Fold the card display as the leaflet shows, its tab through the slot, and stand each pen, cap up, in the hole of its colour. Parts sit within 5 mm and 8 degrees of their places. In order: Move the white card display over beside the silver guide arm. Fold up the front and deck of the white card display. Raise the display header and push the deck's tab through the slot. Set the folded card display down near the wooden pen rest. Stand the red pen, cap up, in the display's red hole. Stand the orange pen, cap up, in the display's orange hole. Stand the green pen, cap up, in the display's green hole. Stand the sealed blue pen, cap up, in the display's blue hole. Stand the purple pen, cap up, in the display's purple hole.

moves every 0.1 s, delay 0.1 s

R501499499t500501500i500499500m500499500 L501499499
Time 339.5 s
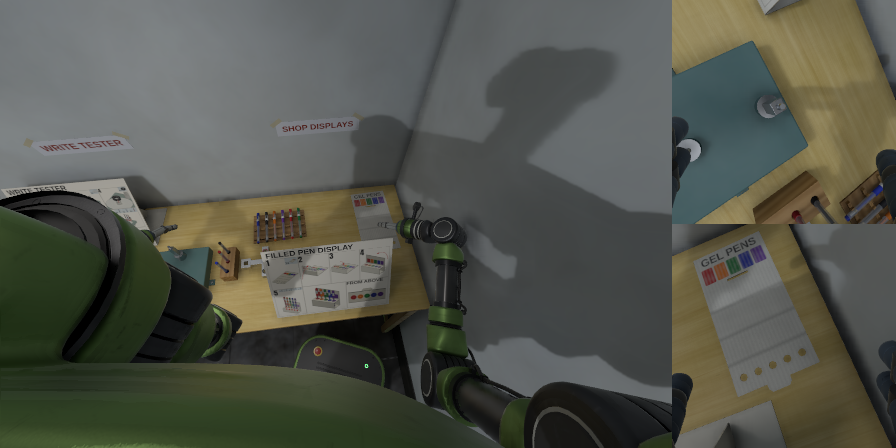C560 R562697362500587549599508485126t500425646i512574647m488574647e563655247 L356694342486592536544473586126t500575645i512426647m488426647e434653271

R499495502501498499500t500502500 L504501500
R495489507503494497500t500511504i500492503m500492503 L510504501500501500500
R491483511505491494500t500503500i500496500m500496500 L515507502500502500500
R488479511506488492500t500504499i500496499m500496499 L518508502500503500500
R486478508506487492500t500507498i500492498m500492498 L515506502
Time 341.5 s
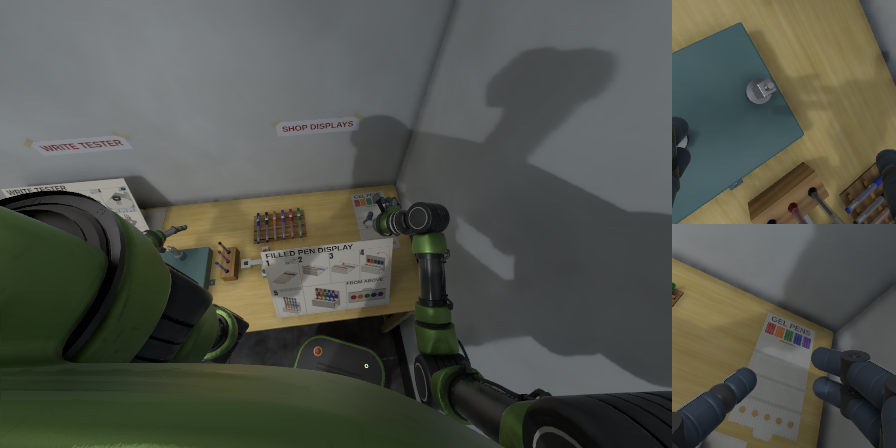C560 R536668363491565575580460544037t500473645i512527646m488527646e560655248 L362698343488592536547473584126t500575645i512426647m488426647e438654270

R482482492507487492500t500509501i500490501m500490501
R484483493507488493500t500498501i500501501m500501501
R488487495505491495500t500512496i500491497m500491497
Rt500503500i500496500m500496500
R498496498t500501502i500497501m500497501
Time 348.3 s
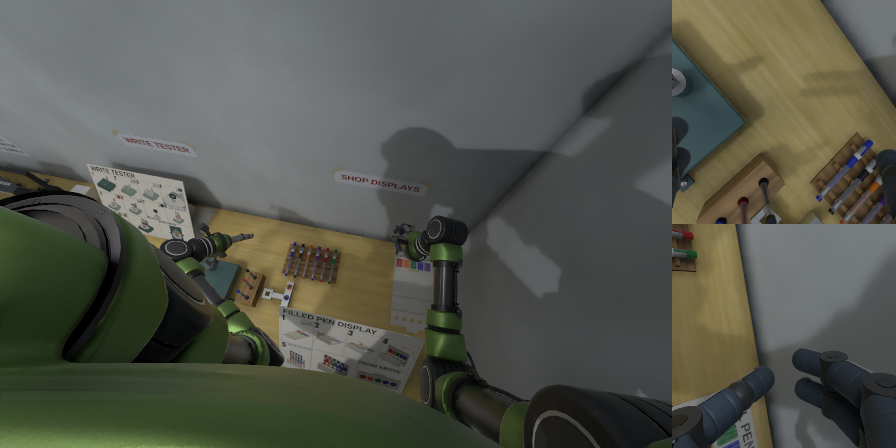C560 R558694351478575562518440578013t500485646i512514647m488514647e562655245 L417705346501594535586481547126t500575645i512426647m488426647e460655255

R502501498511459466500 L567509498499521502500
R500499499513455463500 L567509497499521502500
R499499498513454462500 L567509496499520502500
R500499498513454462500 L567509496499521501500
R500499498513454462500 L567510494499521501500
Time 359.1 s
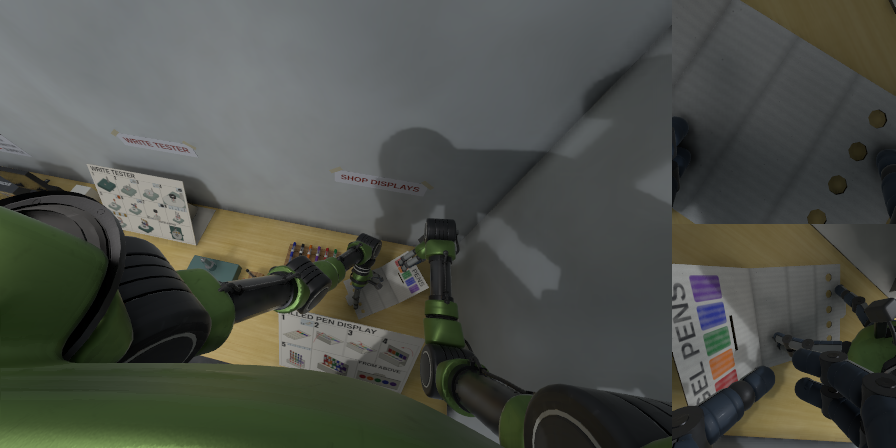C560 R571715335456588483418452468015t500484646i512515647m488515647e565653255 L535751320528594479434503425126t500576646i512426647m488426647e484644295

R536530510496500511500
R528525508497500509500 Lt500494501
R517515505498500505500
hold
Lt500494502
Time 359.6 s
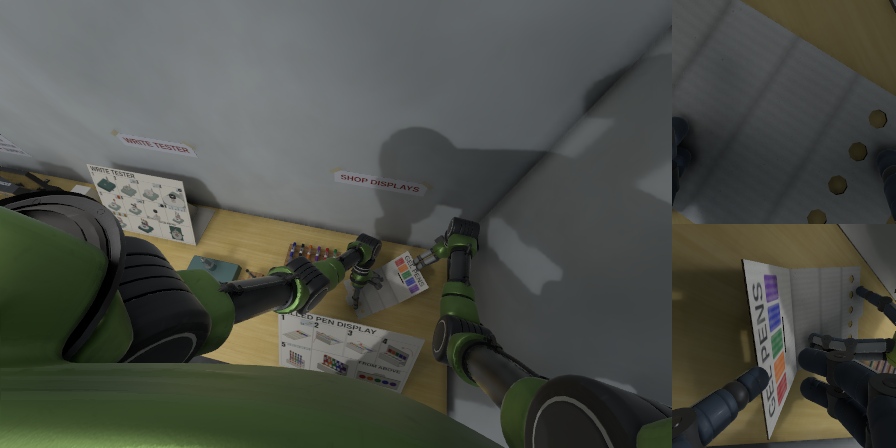C560 R583725338445581479425441471021t500480646i512519647m488519647e571649266 L534751320528594480434504425126t500576645i512426647m488426646e483644294

Lt500494503
hold
R500501498500500500500 L496503497t500494503
R507506491499500502500 L496494497m500514505
R513513483498501504500 L496483499501499500500
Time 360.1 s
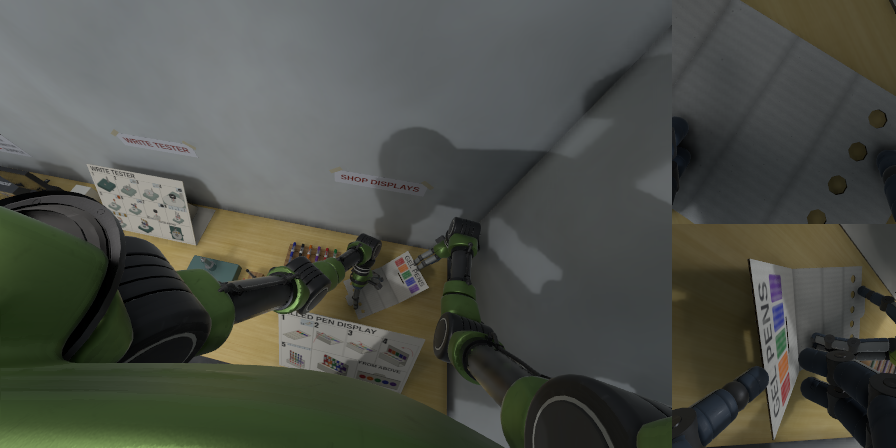C560 R583725338445581479425441471021t500480646i512519647m488519647e572649265 L534751320528594479434503425126t500575645i512426647m488426647e483645294

R510519478498501504500 L492477505506494500500
R502521478499501504500 L488475514510488499500t500502499m500497499
R490521482 L478477523513483499500t500504498m500490496
R483519486 L469478531515481498500t500505498m500489496
R485514492 L460479537515481499500t500503499m500492497
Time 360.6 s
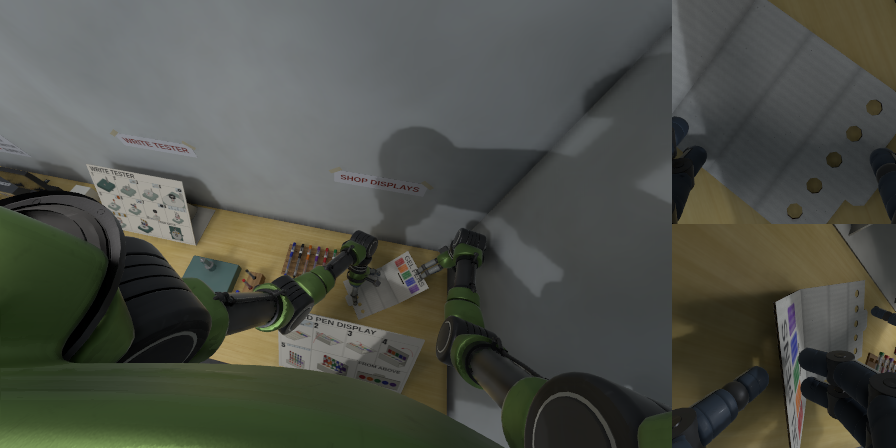C560 R584733330440577478428436473021t500480646i512519647m488519647e572650262 L529742325530595494445512418126t500573646i512426647m488432649e469652281

Rt500505500i500495500m500495500 L453479539514482500500
R497502499t500506500i500494500m500494500 L449480539513484501500
Rt500506500 L446482537512485502500
Rt500506500i500494500m500494500 L443484535511486502500
Rt500506500i500494500m500494500 L441485532510487503500
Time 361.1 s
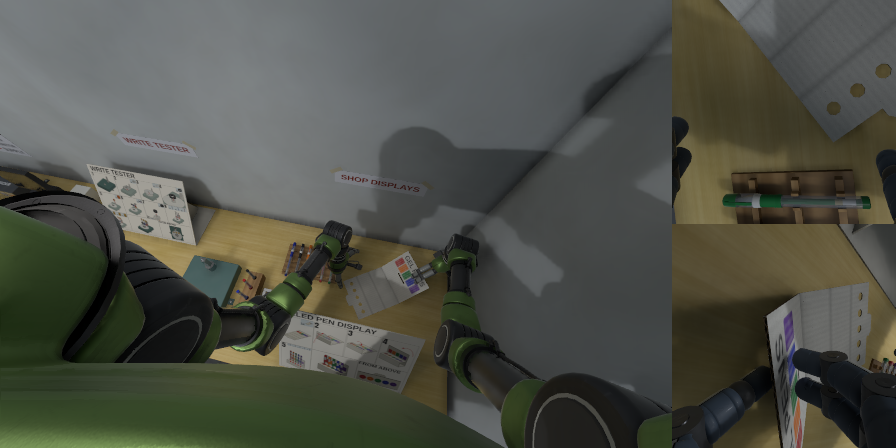C560 R582736329441577478428436473011t500486646i512514647m488514647e572651261 L512734340529594518464528411126t500575645i512426647m488426647e460655274

Rt500506500i500494500m500494500 L439486530509487503500
Rt500506500i500494500m500494500 L438487529508488504500
Rt500503499i500498499m500498499 L438488528507488504500
Rt500506497i500496498m500496498 L437488527506489504500
Rt500509495i500494496m500494496 L437487526506489504500
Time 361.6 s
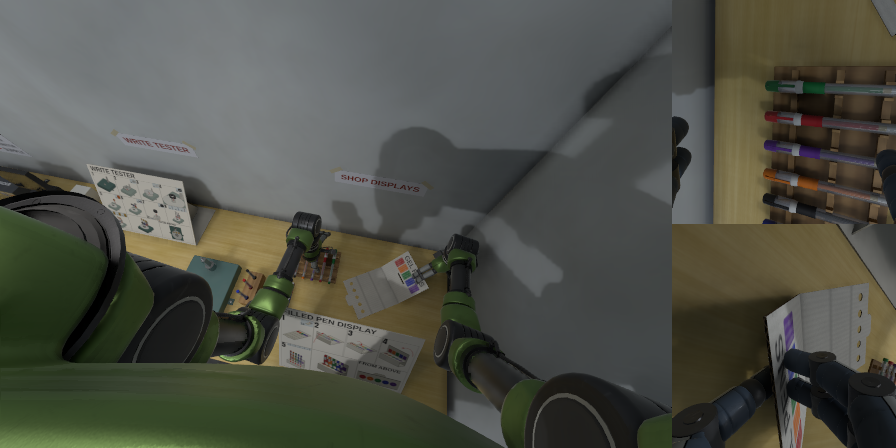C560 R582736329441577478428436473000t500492646i512508647m488508647e572651262 L484728355520592535481539410126t500575645i512426647m488426647e455655269

Ri500493497m500493497 L437486525506490505500
Rt500509496i500492497m500492497 L437485524505490505500
L437485523505490505500
L437485523505489505500
L437484523505489505500
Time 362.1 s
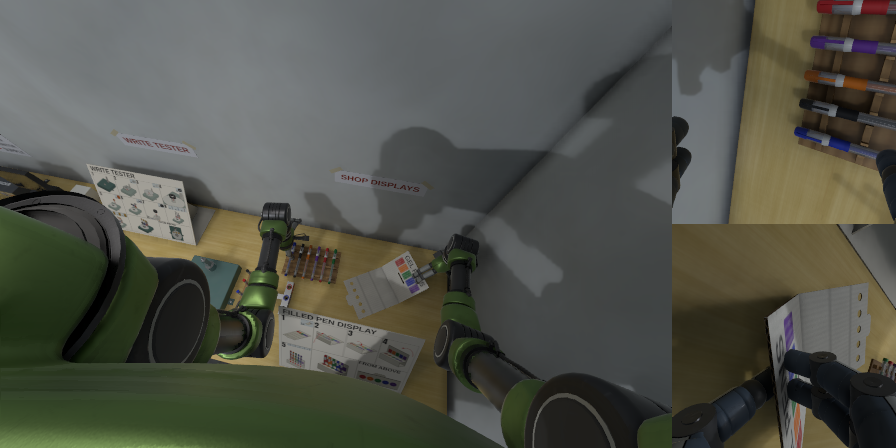C560 R582736329441577478428436473000t500493645i512508647m488508647e572651261 L457722366509589544492544411126t500575645i512426647m488426647e453655272

L437483523504490505500
L436483522504490504500
L436483521503490504500
L436482521504490504500
L437482521503490505500
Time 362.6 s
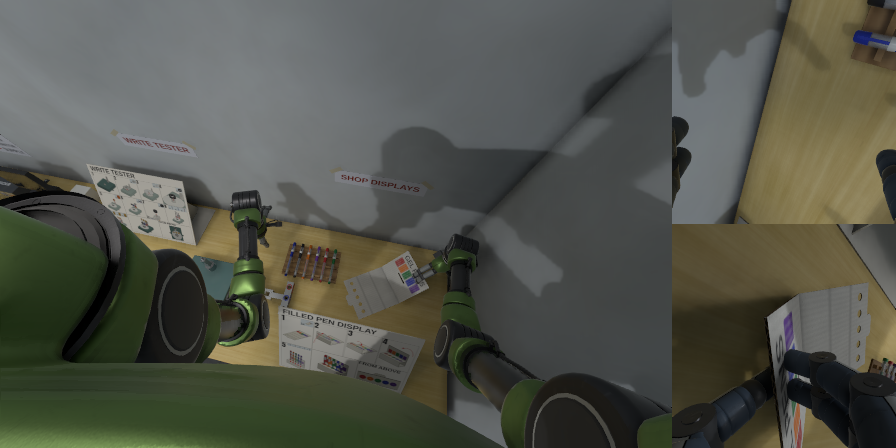C560 R582736329441577478428436473000t500493645i512508647m488508647e572651261 L432716375498587549501549413126t500575645i512426647m488426647e450654278

L437481520504490505500
L437481520503490505500
L437481519504491505500
L441482518503491504500
L448484516503492504500
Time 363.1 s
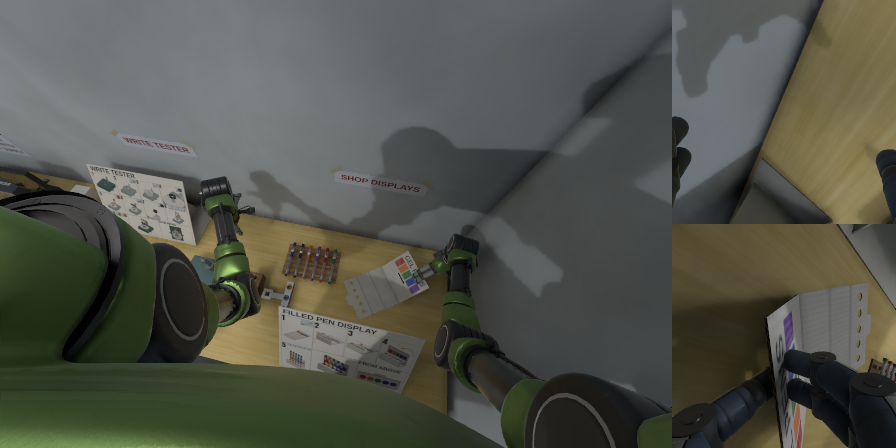C560 R582736329441577478428436473000t500493645i512508647m488508647e572651261 L402708385484584552511554417126t500575645i512426647m488426647e441650291

L465488510
hold
hold
hold
hold
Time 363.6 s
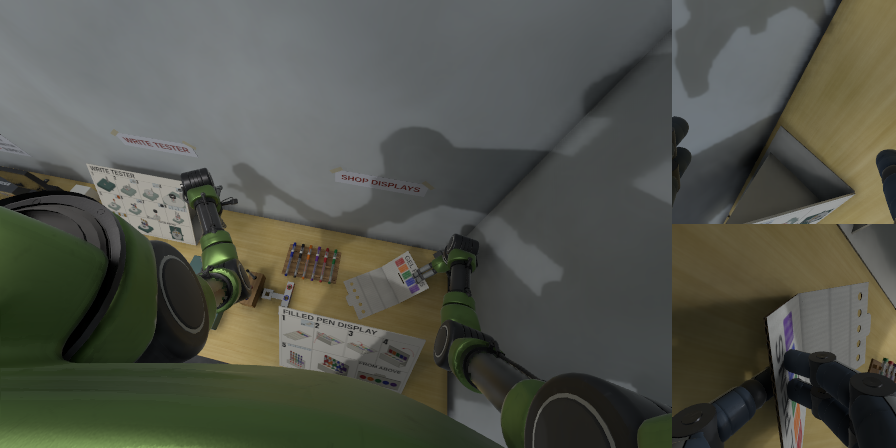C560 R582736329441577477428436473000t500493645i512508647m488508647e572651261 L391704388479582553514556418126t500575645i512426647m488426647e438648295

hold
hold
R501500499
hold
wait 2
R500485499
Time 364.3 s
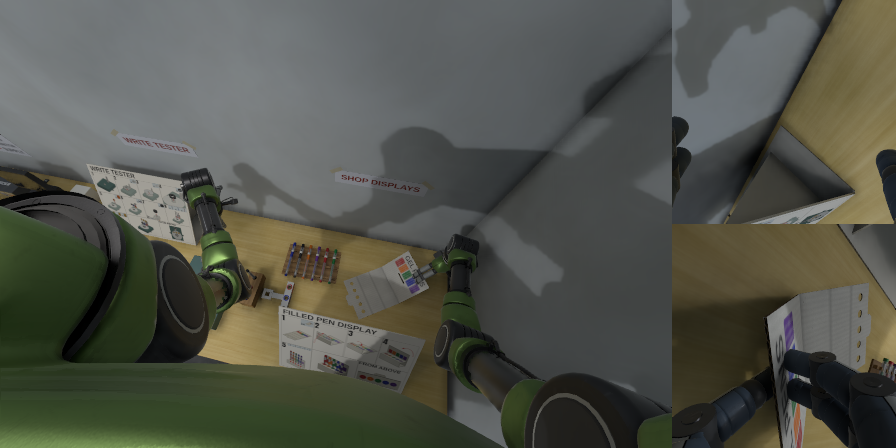C560 R582736329441577477428436473000t500493645i512508647m488508647e572651261 L391704388479582553514556418126t500575645i512426647m488426647e438648295

R500469500
R498453503500500501500
R496445505499501503500
R490442511498503505500
R484444515497504507500
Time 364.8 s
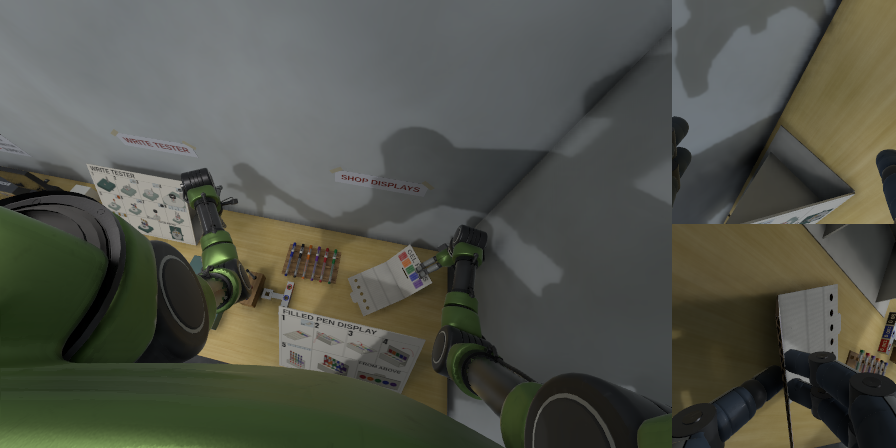C560 R581718331439576478429435474000t500493645i512508647m488508647e571652259 L391704388479582553514556418126t500575645i512426647m488426647e438648295

R474450520497506509500
R466457522497507511500
R457465521497509511500
R451470518497510510500
R447473515498510508500
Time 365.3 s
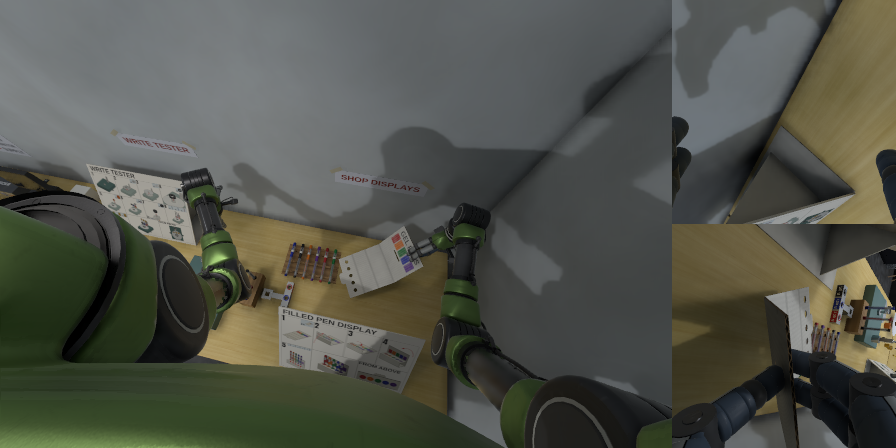C560 R568702339428567482435426483000t500493645i512508647m488508647e570650263 L391704388479582553514556418126t500575645i512426647m488426647e438648295

R445474512499509507500
R444474508500509505500
R445474506500509504500
R448476503500509504500
R456479501500507503500
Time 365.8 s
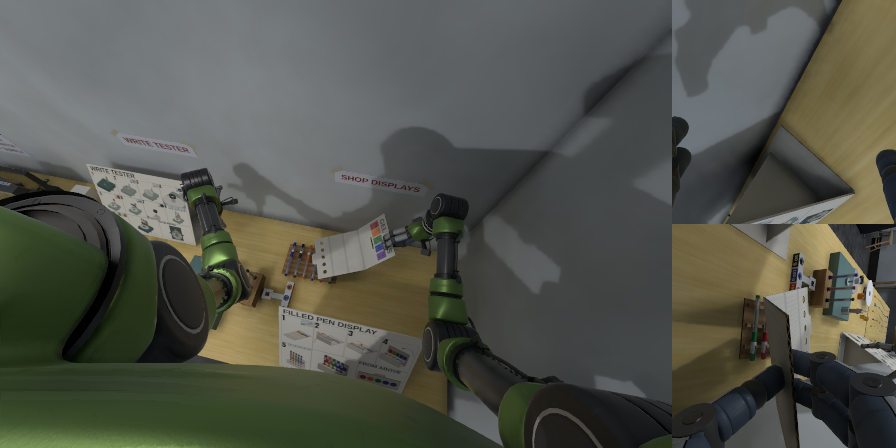C560 R542690344421561492439421494000t500493645i512508647m488508647e564651262 L391704388479582553514556418126t500575645i512426647m488426647e438648295

R471485500500505502500
hold
R496497499
R500499499500500501500
hold
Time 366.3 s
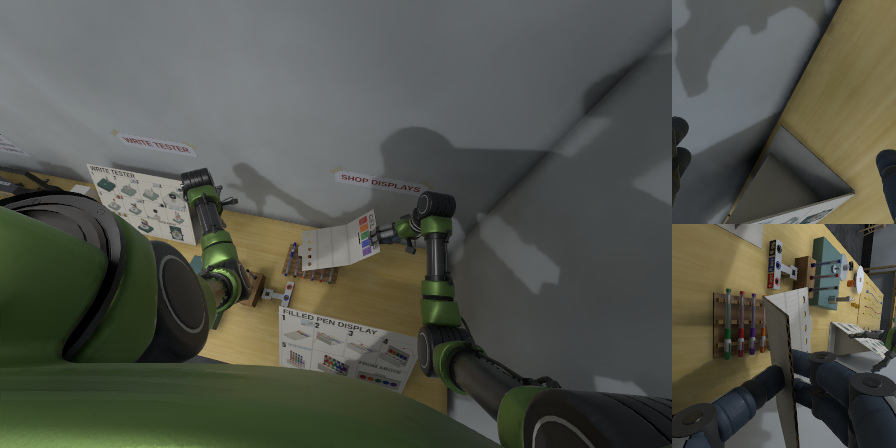C560 R535686344420560495440420497000t500493645i512508647m488508647e563652261 L391704388479582553514556418126t500575645i512426647m488426647e438648295

hold
R500488505501500504500
R500478511502500507500
R500479511t500507497i500492496m500492496
R501488506501500504500
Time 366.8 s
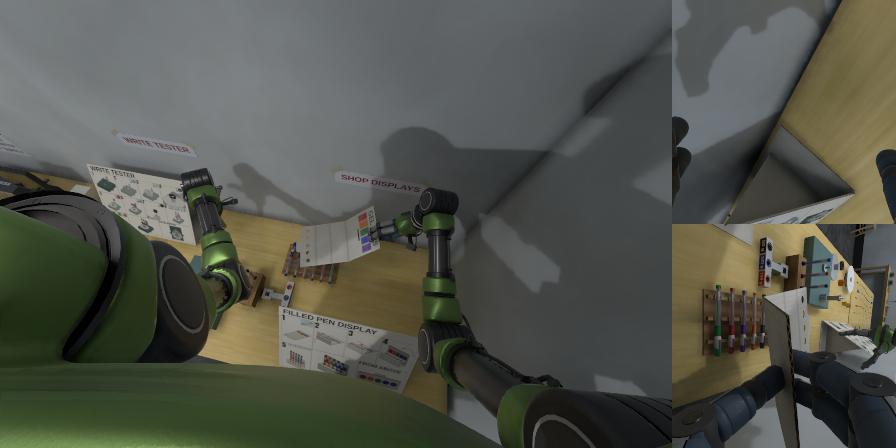C560 R534681347417555496445417495000t500493645i512508647m488508647e563651264 L391704388479582553514556418126t500575645i512426647m488426647e438648295

R501496501
hold
hold
hold
B498502501
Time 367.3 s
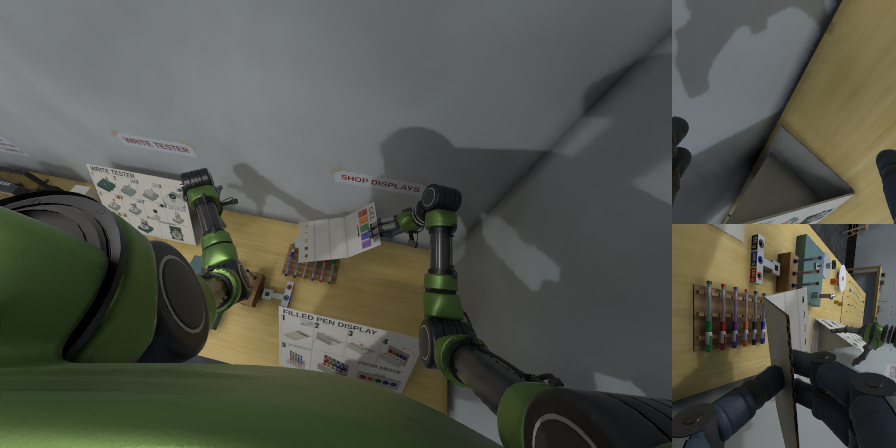C560 R534680348416554496446416495000t500493645i512508647m488508647e564650264 L391704388479582553514556418126t500575645i512426647m488426647e438648295

B493507505
B485514510
B477522516
B470530521
B464536525
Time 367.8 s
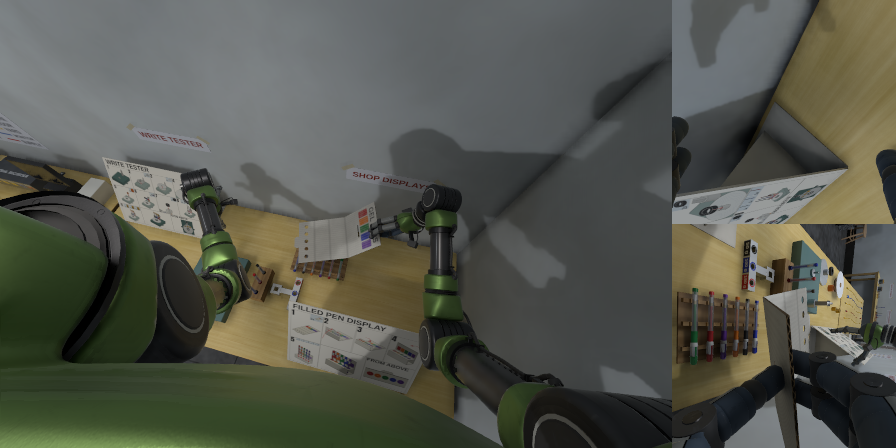C560 R533680347416554496447416495000t500493645i512508647m488508647e561651262 L390704387478582553514556418126t500575645i512426647m488426647e435648293

B459540528
B455543531
B452545533
B451546534
B451546534
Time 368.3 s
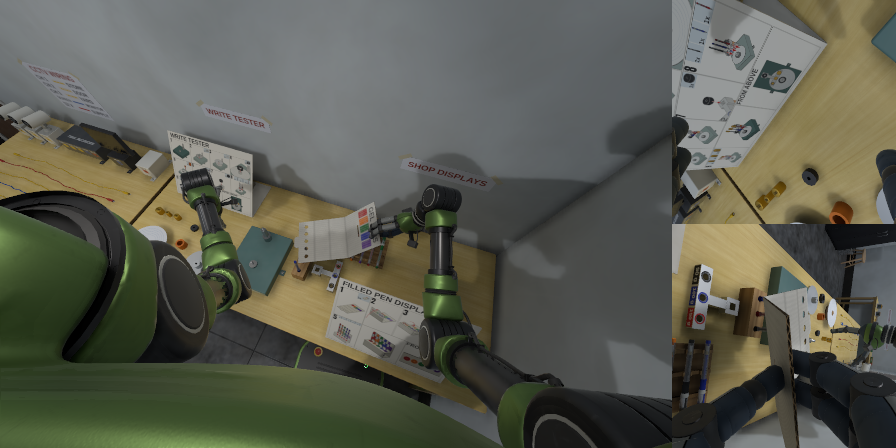C560 R534680347416554496446416495000t500493645i512508647m488508647e564650263 L391704388479582553514556418126t500575645i512426647m488426647e438648294

B452545533
B455542531
B460538528
B465533525
B472528520
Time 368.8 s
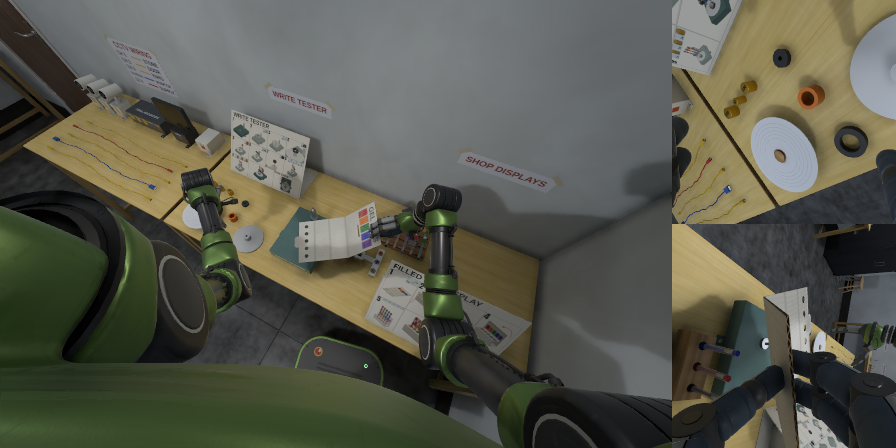C560 R535680348416554496446416495000t500493645i512508647m488508647e566650265 L392704389479582553514556418126t500575645i512426647m488426647e440648296

B479521515
B486513509
B494506504
hold
hold
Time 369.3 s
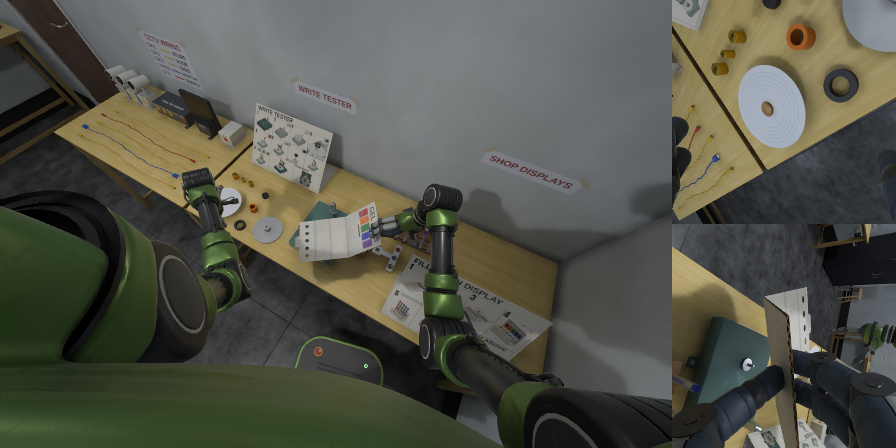C560 R535680348416554496446416495000t500493645i512508647m488508647e565650265 L392704389479582553514556418126t500575645i512426647m488426647e439648296

hold
hold
hold
hold
hold
